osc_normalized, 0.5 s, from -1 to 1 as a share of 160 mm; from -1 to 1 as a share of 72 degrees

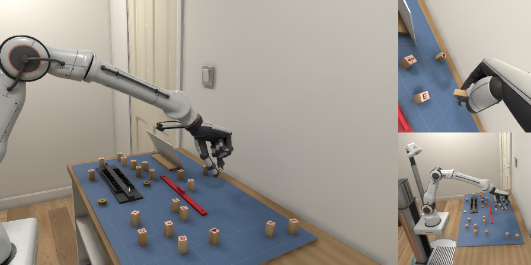R 771 58 94, 23 -28 -93, 86 50 6, 5, tips 21 47 176, 23 83 178, 10 64 89, -15 61 79, -31 59 72. Base. Camera 287 -806 489, 41 87 -26, 91 -42 3

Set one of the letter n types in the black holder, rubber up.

[-0.032, -0.009, 0.004, -0.137, -0.087, -0.004, 1.00, 0.000, 0.000, 0.000, 0.000, 0.000, 0.000, 0.000, 0.000, 0.000, 0.000, 0.000, 0.000, 0.000, 0.000, 0.000, 0.000, 0.000, 0.000]
